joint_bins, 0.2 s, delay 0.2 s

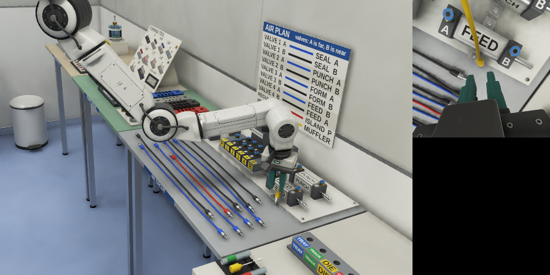R joints 59 36 -16 67 20 -95 -56, 702 -477 930, 20 5 -98, 24 -97 0, 20. Torso joints 606. Base. Camera -377 -982 1615, 73 53 -42, 61 -79 5

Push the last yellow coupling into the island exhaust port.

126 130 127 116 129 138 127 55 128 128 128 128
